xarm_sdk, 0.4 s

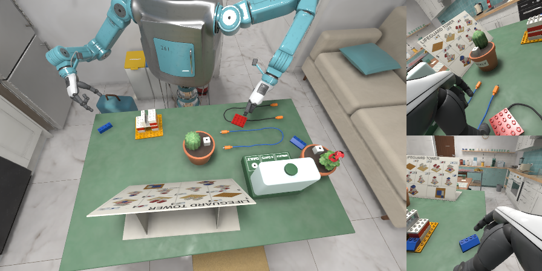R 452 -285 111, -6 61 -79, 99 11 1, 53, tips 15 1 125, 15 93 126, 6 44 74. L 327 395 119, -3 -19 -98, -98 20 -1, 40, tips 15 -9 116, 15 -84 117, 6 -43 74. Base. Camera 892 322 756, -51 -11 -85, -24 97 1
right.set_servo_cartesian([452.5, -285.4, 110.6, 179.2, -38.1, 96.9])
right.set_gripper_position(466)
right.move_thumb(15.5, 0.6, 124.5)
right.move_index(15.1, 92.8, 125.7)
right.move_middle(6.0, 43.7, 74.0)
left.set_servo_cartesian([326.7, 394.5, 118.8, -179.6, -10.9, -101.8])
left.set_gripper_position(350)
left.move_thumb(15.2, -9.3, 115.9)
left.move_index(15.2, -84.5, 116.8)
left.move_middle(6.5, -43.2, 73.8)
base.move(0.0, 0.0, 0.0)

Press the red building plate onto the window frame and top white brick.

right.set_servo_cartesian([452.8, -285.3, 110.0, 179.3, -38.1, 96.8])
right.set_gripper_position(465)
right.move_thumb(15.5, 0.4, 124.5)
right.move_index(15.1, 92.6, 125.7)
right.move_middle(6.1, 43.7, 74.1)
left.set_servo_cartesian([320.5, 402.9, 61.0, -180.2, -9.9, -102.5])
left.set_gripper_position(353)
left.move_thumb(15.5, -9.5, 115.5)
left.move_index(15.2, -84.1, 116.6)
left.move_middle(6.5, -43.6, 73.1)
base.move(-0.2, 0.0, 0.0)
